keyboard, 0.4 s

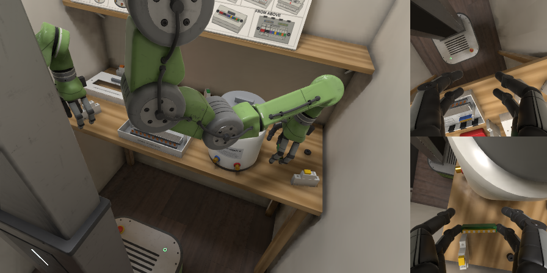R 285 554 550, -22 97 7, 11 -5 99, 84, tips 19 -50 147, 18 50 147, -18 41 147, -18 -40 147. L -374 524 619, 0 100 0, -73 0 68, 57, tips 18 37 146, 18 -36 147, -18 -37 147, -18 37 146. Base. Camera 1442, 6 68 73, 100 -8 0

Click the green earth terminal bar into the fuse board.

R> d2 r62 w84 i8 q22 l6
